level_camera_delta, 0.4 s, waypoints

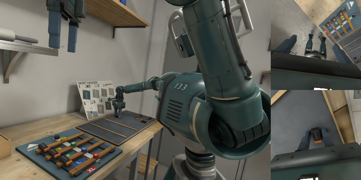R -94 401 1204, 0 100 -1, -69 0 73, 35. L -188 -30 414, 0 100 0, -9 0 100, 110. Base. Camera 425, 2 15 99, 99 -13 0

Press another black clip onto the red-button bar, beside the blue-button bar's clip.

R500499500501500500477 B500500500
